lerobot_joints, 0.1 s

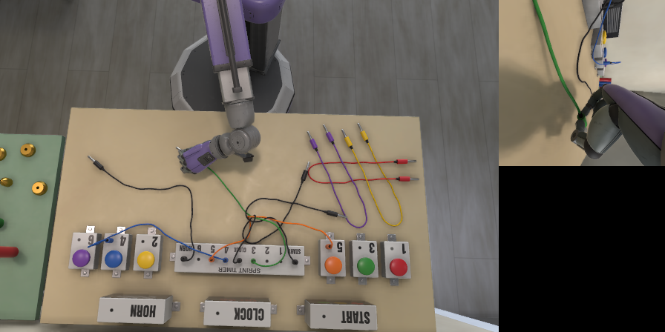R joints -33 63 58 -57 -78 55, 521 109 26, -20 -68 -71, 96 -29 0, 0, tips 19 35 105, 19 58 103, 7 33 80, -8 30 73, -17 31 64. Torso joints 699. Base. Camera 718 388 1120, -21 -9 -97, -38 92 0
{"j1.pos": -33.4, "j2.pos": 63.5, "j3.pos": 58.1, "j4.pos": -57.4, "j5.pos": -77.8, "j6.pos": 54.9, "grip.pos": 0, "thumb_x.pos": 18.5, "thumb_y.pos": 35.1, "thumb_z.pos": 104.8, "index_x.pos": 19.0, "index_y.pos": 57.5, "index_z.pos": 103.1, "middle_x.pos": 6.5, "middle_y.pos": 33.2, "middle_z.pos": 80.1, "ring_x.pos": -8.3, "ring_y.pos": 30.2, "ring_z.pos": 73.0, "little_x.pos": -16.5, "little_y.pos": 31.0, "little_z.pos": 63.7, "t1.pos": 699.4, "forward.pos": 0.0, "left.pos": 0.0, "turn_left.pos": 0.0}

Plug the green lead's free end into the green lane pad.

{"j1.pos": -33.8, "j2.pos": 64.3, "j3.pos": 56.5, "j4.pos": -57.2, "j5.pos": -78.6, "j6.pos": 54.3, "grip.pos": 0, "thumb_x.pos": 19.3, "thumb_y.pos": 47.5, "thumb_z.pos": 95.4, "index_x.pos": 21.2, "index_y.pos": 46.3, "index_z.pos": 95.7, "middle_x.pos": 6.5, "middle_y.pos": 32.2, "middle_z.pos": 76.1, "ring_x.pos": -8.3, "ring_y.pos": 29.2, "ring_z.pos": 69.0, "little_x.pos": -15.5, "little_y.pos": 30.0, "little_z.pos": 59.7, "t1.pos": 699.3, "forward.pos": 0.0, "left.pos": 0.0, "turn_left.pos": 0.0}
